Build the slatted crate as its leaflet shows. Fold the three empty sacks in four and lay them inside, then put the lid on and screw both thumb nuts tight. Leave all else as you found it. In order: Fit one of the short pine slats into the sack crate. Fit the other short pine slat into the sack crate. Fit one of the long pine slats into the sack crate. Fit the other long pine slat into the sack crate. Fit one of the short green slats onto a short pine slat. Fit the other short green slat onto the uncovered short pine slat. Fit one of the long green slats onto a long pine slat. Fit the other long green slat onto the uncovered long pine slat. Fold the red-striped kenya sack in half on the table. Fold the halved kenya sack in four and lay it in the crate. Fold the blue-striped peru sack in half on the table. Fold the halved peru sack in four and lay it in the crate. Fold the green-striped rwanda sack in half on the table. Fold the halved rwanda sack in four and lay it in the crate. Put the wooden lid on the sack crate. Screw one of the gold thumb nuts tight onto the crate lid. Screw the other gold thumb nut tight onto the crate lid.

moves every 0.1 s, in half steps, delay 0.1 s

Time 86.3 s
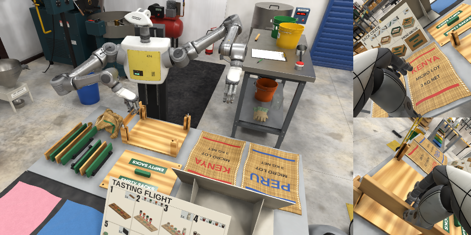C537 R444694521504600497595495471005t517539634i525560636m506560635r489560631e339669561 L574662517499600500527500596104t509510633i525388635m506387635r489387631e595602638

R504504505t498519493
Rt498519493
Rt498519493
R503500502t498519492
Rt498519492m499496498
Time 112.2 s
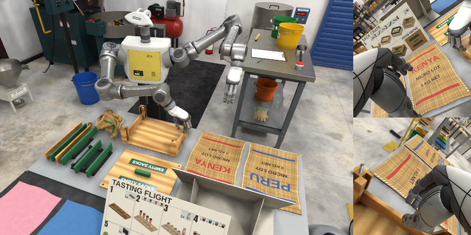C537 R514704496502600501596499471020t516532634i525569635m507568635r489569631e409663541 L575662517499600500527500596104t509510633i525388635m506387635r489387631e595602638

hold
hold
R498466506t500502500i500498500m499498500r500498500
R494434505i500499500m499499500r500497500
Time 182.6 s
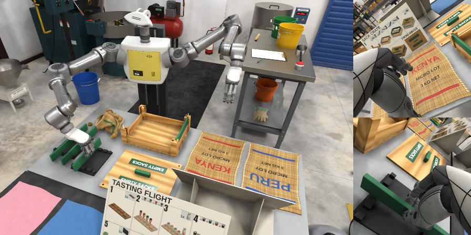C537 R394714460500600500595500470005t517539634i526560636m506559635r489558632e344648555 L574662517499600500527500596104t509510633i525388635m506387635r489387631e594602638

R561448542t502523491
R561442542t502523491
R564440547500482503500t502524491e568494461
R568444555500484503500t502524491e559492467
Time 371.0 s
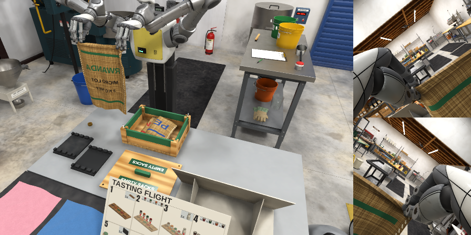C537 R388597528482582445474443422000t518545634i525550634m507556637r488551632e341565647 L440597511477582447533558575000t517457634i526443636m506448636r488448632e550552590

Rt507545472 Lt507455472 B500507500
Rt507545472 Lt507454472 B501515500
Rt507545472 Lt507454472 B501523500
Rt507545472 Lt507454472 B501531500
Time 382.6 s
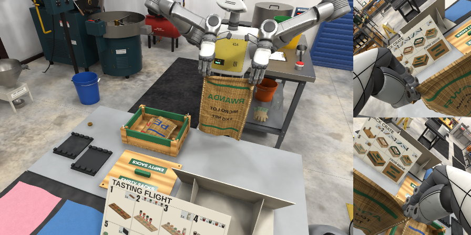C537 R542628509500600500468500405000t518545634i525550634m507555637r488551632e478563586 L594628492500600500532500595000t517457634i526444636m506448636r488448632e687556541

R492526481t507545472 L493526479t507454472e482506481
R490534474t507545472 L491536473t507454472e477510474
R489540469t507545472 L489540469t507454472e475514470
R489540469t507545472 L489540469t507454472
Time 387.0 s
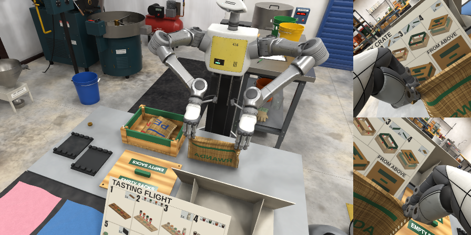C537 R524683457494598482469481407000t518545634i525550634m507555637r488551632e482607556 L576682440494598482531519593000t517457634i526443636m506448636r488448632e660596506

R511516551493498502500t507545472 L512514553493498502500t507454472e523516500
R512520550493498502500t507545472 L514518551493498502500t507454472e521520499
R512522547493498502500t507545472 L512520550493500502500t507454472e517522498
R512524547493500502500t507545472 L512524550493500502500t507455472e512524497
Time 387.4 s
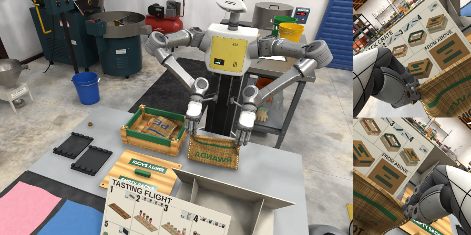C537 R527686466492597476471475408000t518545634i525550635m507555637r488551632e477610559 L579686450492597476529525592000t517456634i526443636m506448636r488448632e666599506

R512524547493500502500t507545472 L513524548493498502500t507455472
R512524547493498502500t507545472 L513524548493498502500t507455472
R512526547493498502500t507545472e492528504 L512524550493500502500t507454472
R510526546493498502500t507545472e496524502 L512526550493500502500t507455473
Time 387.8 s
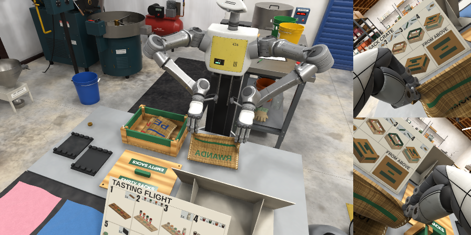C537 R529691476491595471472469409000t518545634i525550635m507555637r488551632e474615561 L582691459491595471528531591000t517456634i526443636m506448636r488448632e669604506

R511528544493500502500t507545472e494526501 L513528548494498501500t507455472
R511530541493500502500t507545472 L511530544493498502500t507455472
R511534541493498502500t507545472 L511534541492498501500t507455472
R511536539492498501500t507545472 L511536541492500501500t507455473e492540494
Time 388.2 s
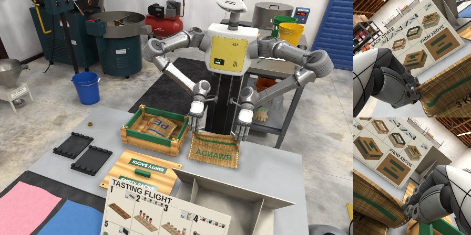C537 R532697485490593466473464411000t518545634i525551635m507556637r488551632e473620562 L584697469489593466526536590000t517456634i526443636m506448636r488448632e671611505

R511538539492498501500t507545472 L509536540492500501500t507455473e489542494
R509538537493500502500t507545472 L509536540492498504500t507455473e489544494
R509536537492500504500t507545472 L511538541492498504500t507455472e491550495
R510538536492498504500t507545472e505524496 L511540539493500502500t507455472e503564500
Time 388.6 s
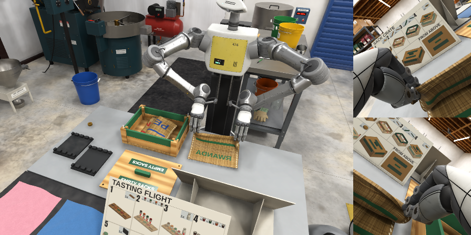C537 R534705492489591460475459413000t518545634i525551635m507556637r488551632e472629562 L586705477488591460525542587000t517456634i526443636m506448636r488448632e670620504

R510540536493498502500t507544472e507544501 L510542536492500501500t507455473e506574502
R510542533494500501500t506544472e505552504 L510542533t507455473
R507544531494500501500t506544472e508552503 L508542532494500501500t507455473
R505540526493500502500t506544472e510540500 L506540528493500502500t507455473
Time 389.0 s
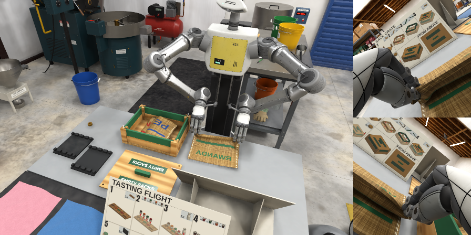C537 R536714499488589455476454415000t518545634i525551635m507556637r488551632e474639562 L589714484487589455524546585000t517456634i526443637m506448636r488448632e670633504

R507538523t506544473 L508538526t507455473
R505526516497500500500t506544473 L505526519497500500500t507455473e499540507
R503514512t506544473 L503516512497498500500t507455473e507534508
R501506508t506544473 L502506507t507455472
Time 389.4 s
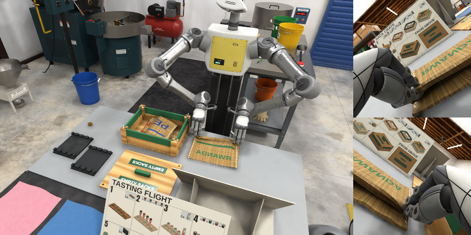C537 R537721503487587452477450416000t518545634i525551635m507556637r488551632e475646563 L590721489486587452523549584000t517456634i526443637m506448636r488448632e669642505

Rt506544473 Lt507455473
Rt506544473 Lt507455473
Rt506544473 Lt507455473
Rt506544473 Lt507455473
Rt506544473 Lt507455473
Rt506544473 Lt507455473
Rt506542475i492477487m499484490r500501500 Lt506457475i492527486m499514492r500499500
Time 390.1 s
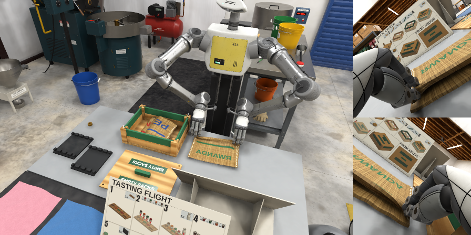C537 R538722504487587452477450416000t518545634i525551635m507556637r488551632e476647563 L590722489487587452523550584000t517456634i526443637m506448636r488448632e670644506

Rt502523488i497494496m500497495r500510501 L500498503t502475487i496510495m500500496r500490501
R500496503t498493498i500515501m501518500r500525501 Lt498506498i499488499m501482500r500476501
R501496506t495472501i500529501m501522500r500529500 L501496506t496526500i500478500m500471500r500472500
R501494506t494466501i500526500m500526499r500519499 L502494507t495531501i499475499m500476500r500481499
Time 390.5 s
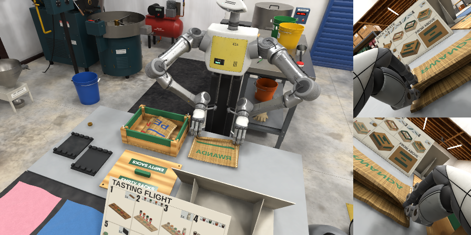C537 R538722504487587452477450416000t518547632i525556635m506560635r488562633e476647563 L590722490487587452523550584000t518455633i526439636m506442635r488438633e670644506

R502494507t496475501i498525498m500520498r500511499 L502494507t496522501i499482499m500483499r500489499
R502494507t499492500i498517498m500513498 L501494506t499507500i499493499m500494500
R502496507t500501500i498512498m500507499 L501494506m500498500
R501496506m500501500 L502494507t500499500i500501500
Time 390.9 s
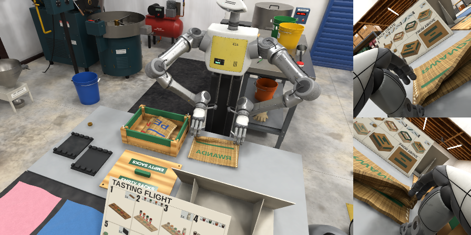C537 R538721505487587452477450416058t513516634i524589634m506591634r488584632e475647563 L591721491487587452523550584052t513483634i525416635m507416635r488416632e670644506

R501494506i499502500m501497500 L501494508
R501494506i499499500m501495500
R501494506i500498501m501493500 L501496506
R501496506i500498501m501493500
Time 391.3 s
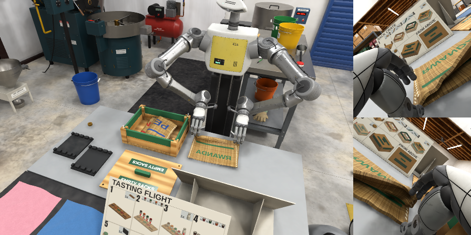C537 R538721506487587452477450416056t513518634i524590634m506591634r488584632e475647563 L591720491487587452523550584050t513482634i525416635m507416635r488416632e671644506

Ri500498501m501493500
Ri500498501m501493500
Ri500499501
Ri500500501m501495500
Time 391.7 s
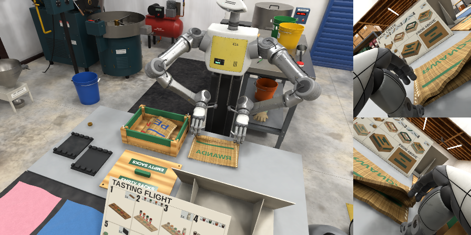C537 R538720506487587452477450416050t513518634i525584635m506585635r488584632e475647563 L591720492487587452523550584050t513482634i525416635m507416635r488416632e671644506

hold
R500498503m501497500 L500496503
R502498507 L500496503500502500500
R505498514m501498500 L500494503
R507500521503500500500e502500497 L500490503501504498500
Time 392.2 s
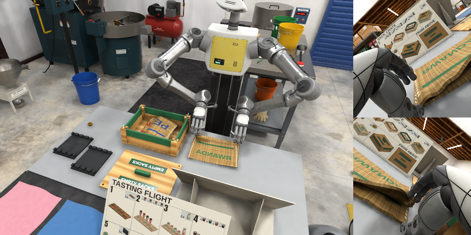C537 R538720507487587452477450416048t513518634i525583636m507583635r488584632e475647563 L591720492486587452523550583050t513482634i525416635m507416635r488416632e671644506

R508500526506500499500 L499486502504506498500
R510496530507500498500m500499500 L500484503507508498500
R508492532508500499500i499502500 L500480503507508498500e511466499
R510488530510498497500 L500478503507510498500e510464500
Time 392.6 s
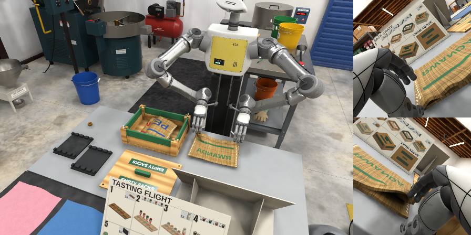C537 R540720512488589456476454414049t513518634i525583636m507583636r488584632e475647563 L591717492486588456528547584050t513482634i525416635m507416635r488416632e673640506

R510484526510496497500 L500478503507510498500e514464501
R510478520512494497500m500499499 L503478502507510498500e518466503
R507474513512494497500 L503478502507510498500e518464503
R505468506510492497500 L500478503507510498500e515468504
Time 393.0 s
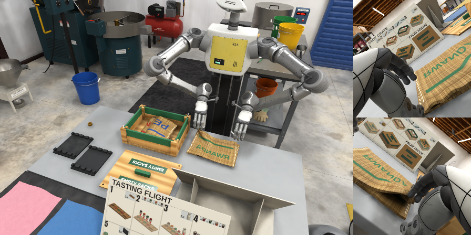C537 R542717517490592462478460411049t513518634i525584636m506583636r488584632e474644564 L591714492484590460534543584050t513482634i525416635m507416635r488416632e676633506

R504466501508492499500 L499480504504510498500e510472503
R501466498508492499500m501500500 L500484503504508498500
R502470497507492498500 L500486503504506498500
R500478497504494498500
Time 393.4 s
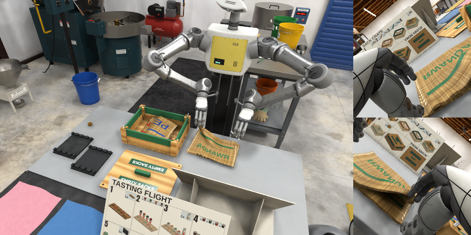C537 R543710517494595468483468407049t513518634i525584636m506583635r488584632e471636564 L591710493483592465540539583050t513482634i525416635m507416635r488416632e679626507

R500486500503496500500i499500500 L499492502
R500492500
Ri500499500
hold
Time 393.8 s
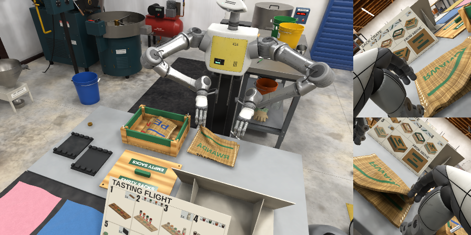C537 R544708517495595470486469406049t513518634i525585636m507583635r488584632e470632565 L591709493483593466541538583050t513482634i525416635m507416635r488416632e680625507

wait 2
R499504502501502498500i499499500
R499510502504504498500e502500497
R499520502508506499500e508504493
R499528502512508497500m500501500e512506491
